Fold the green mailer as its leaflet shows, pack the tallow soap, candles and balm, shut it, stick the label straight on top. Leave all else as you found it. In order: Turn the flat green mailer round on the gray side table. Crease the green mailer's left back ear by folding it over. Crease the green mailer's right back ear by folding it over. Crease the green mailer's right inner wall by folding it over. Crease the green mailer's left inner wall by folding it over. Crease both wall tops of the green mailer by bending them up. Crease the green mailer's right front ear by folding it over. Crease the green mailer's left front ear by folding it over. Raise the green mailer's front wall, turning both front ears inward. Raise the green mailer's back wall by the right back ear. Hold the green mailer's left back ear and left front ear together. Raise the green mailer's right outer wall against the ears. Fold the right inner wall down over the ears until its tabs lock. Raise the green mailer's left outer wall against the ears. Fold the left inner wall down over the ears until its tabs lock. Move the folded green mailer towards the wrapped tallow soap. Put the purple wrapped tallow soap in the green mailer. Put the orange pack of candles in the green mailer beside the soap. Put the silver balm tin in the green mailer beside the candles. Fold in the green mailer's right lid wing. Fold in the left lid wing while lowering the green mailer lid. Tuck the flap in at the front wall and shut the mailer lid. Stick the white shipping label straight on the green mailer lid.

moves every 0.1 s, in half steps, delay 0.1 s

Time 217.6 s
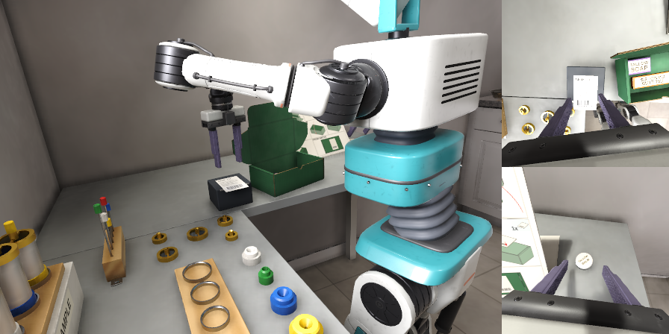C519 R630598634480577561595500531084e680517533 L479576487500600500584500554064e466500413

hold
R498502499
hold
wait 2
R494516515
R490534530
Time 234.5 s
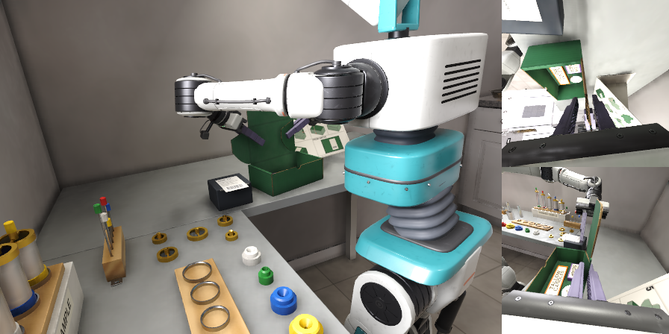C519 R531572548424541449444502583008e645545541 L505572531564564542445501583034e469517429

L448500456485500524500
L444500454484500525500e497454483
L443502453481500526500
L442500455481502526500
L463498456488502516500
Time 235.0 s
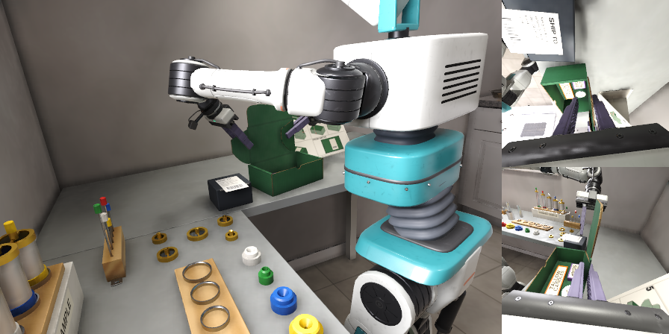C519 R531572548424541449444502583008e645546541 L492572521550581532444502583034e469507425

L500498460500500500500
L527500463508500489500
L541500471510500483500
L550498482513500479500
L554498495513502479500
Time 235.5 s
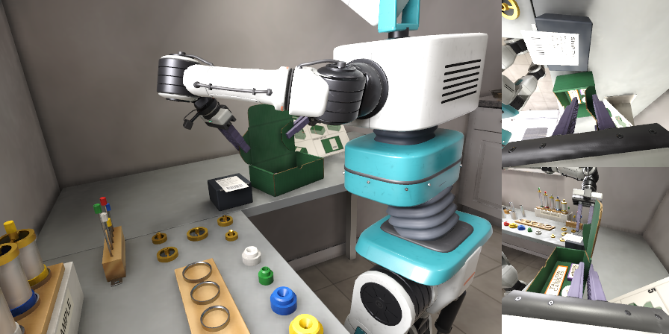C519 R531572547426541447442501582008e644545541 L492572511550581533444501583035e465506415

L551498505513502479500
L547500514511500481500e497522500
L537500520509500484500e500518507
L529500524506500489500e503514517
R501500496506500505500 L517502517511500498485e500508503
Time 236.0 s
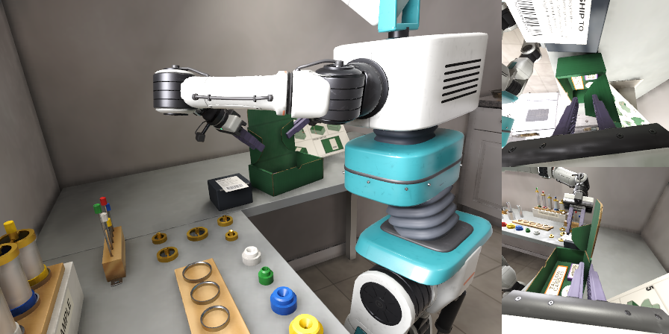C519 R531572548425541448444502583008e645545541 L505572512562567541444502583034e464513411

R507500488521500513500e538502493 L504504501522502511500
R513502479529502519500e553502489 L496502485529502519500
R513504475530500520500 L497500478530500520500
R512508477530498520500 L499502477529498521500
R511508481532498521500 L502504474528500523500
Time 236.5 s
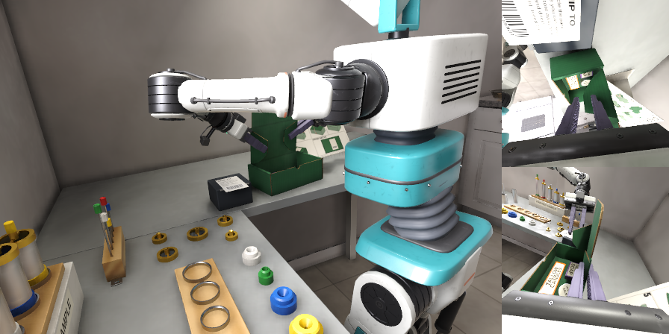C519 R533572545419540457446480582008e655547539 L506572512556563553445480581019e463514403

R514510481532498521500 L503504475528500523500
R514512481530498520500 L505506476528498523500
R511514481530498520500 L508514479528498523500
R510516483530498520500 L509524482529500521500
R509514484529500521500 L500514473524500515500
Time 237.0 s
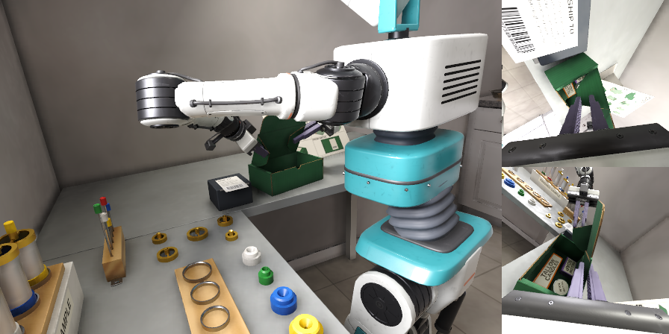C519 R537575540412535467453447571008e666549534 L507574505541558571453447571019e463514388

R509516487530500520500 L479488455
R507512490524500515500 L468458462495500504500
R504506495511500508500 L470434493479496505500
L485422527468492506540
L502422544466490509540
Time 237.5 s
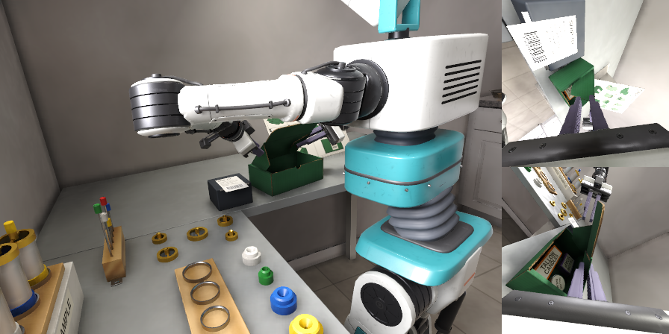C519 R539578536408528474462427557008e672553529 L503568498535558574457440568019e465514376

L525426551469488512540e504406602
L549436551472488511540e520398611
L568450550473486510540e534404612
L579468548476486509525e550414614
L585488543480486510500e561424609
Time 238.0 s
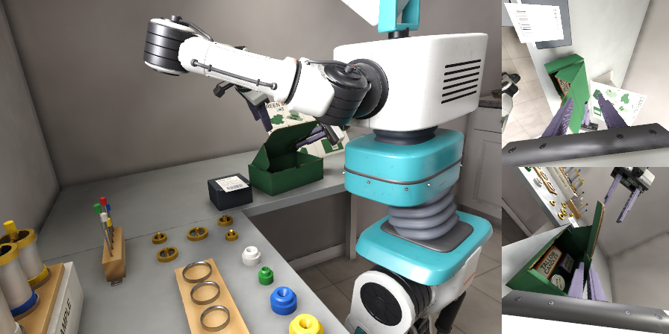C519 R539578536408528474462427557008e672553529 L512550511522580556453458578059e468489404

L587510534483486510500e568438603
L568516523487488508500
L533510509
hold
hold
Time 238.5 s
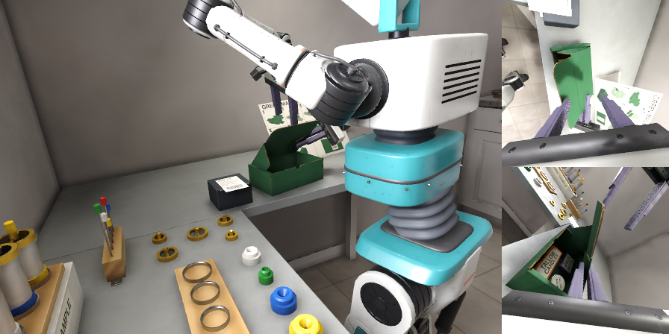C519 R539578537408528474462427557008e672553529 L530550519510589546448466578074e483475426

hold
hold
hold
L504508495500506500497
L507520490500510500500
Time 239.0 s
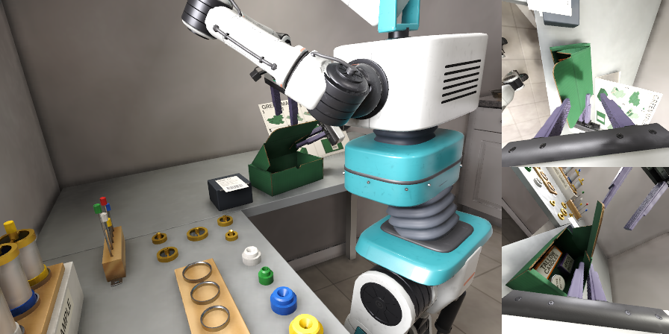C519 R539578536408528474462427557008e672553529 L530550519511588546448465578074e482475426

L511536481
L513548475
L510560480
L503566490
L494564505
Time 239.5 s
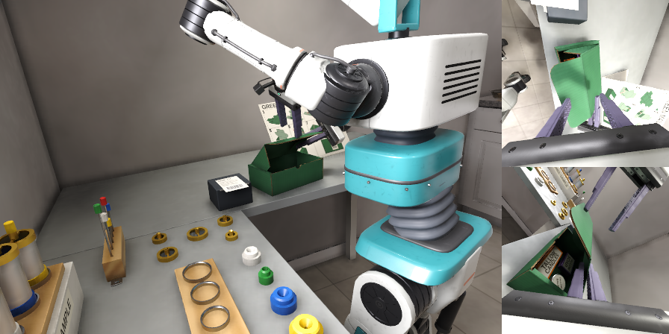C519 R539579536408528474462426556008e672554528 L533561514513588546451465580070e481478426

L488556516499500502497
L485546524e504518525
L484534525500500500496e503516522
L484522525
L485514521
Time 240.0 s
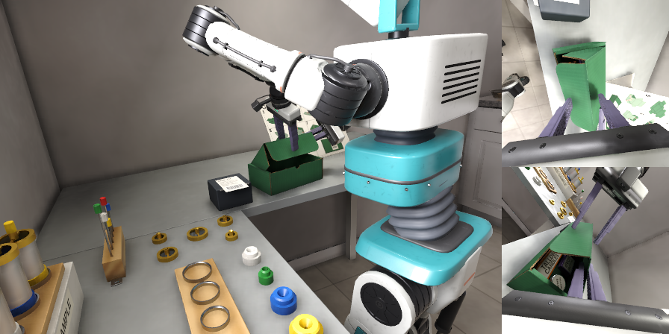C519 R539578537407528475462427557008e672553529 L530573519513588545451466580064e480483432

R501500496 L489508514
hold
hold
hold
R503506492510496507500 L498518503502504501497
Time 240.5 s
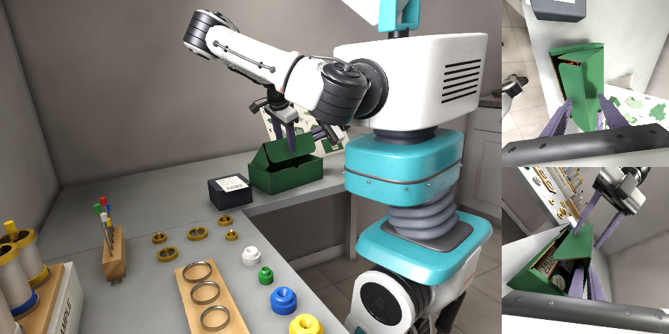C519 R539578537407528475463427557008e672553529 L529574521513588545451466580064e480485434

R504512488519496511500 L499536502502506501500
R505516486523498512500 L500538497500504503500
R505514486523498512500 L502532494
R506516489523498512500 L503526492
R503516490521496513500 L504524491500500500500
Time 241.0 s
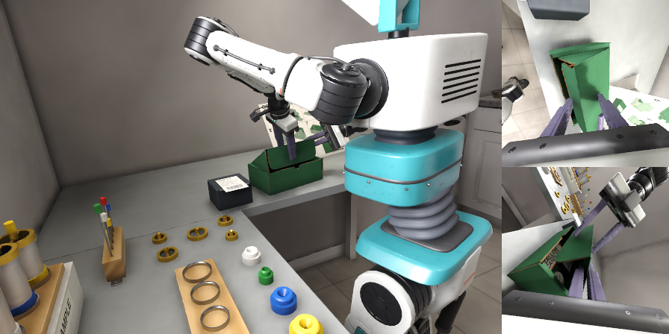C519 R540582535405523480470415543008e674557524 L529581520514588545454466582062e480488436

R502510491512498507500 L502520494
R501504496
R500500497500498500500
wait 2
R500500497500498500518 L498508499498500499505
hold
